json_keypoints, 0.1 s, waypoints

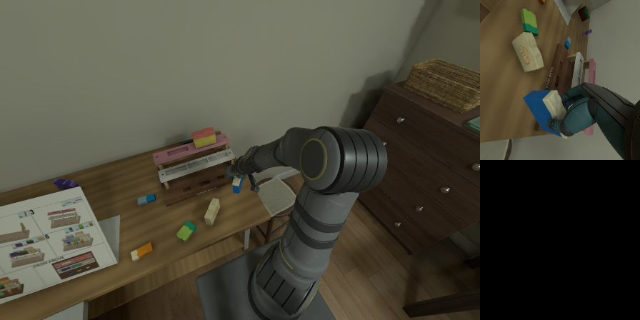R 442 -62 116, 24 -38 -89, 59 78 -18, 20, tips 13 24 104, 20 57 105, 5 56 105. Base. Camera 11 126 735, 61 -28 -74, -41 -91 0
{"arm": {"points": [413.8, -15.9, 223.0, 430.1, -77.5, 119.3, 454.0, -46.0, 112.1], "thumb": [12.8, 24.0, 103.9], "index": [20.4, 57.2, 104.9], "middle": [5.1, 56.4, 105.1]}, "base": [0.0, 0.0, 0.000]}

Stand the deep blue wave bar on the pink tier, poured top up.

{"arm": {"points": [425.1, -10.4, 262.2, 432.7, -69.0, 156.9, 452.8, -53.9, 153.0], "thumb": [14.9, 42.0, 97.6], "index": [19.2, 48.3, 102.3], "middle": [4.9, 48.0, 101.5]}, "base": [-0.5, -0.8, 0.000]}
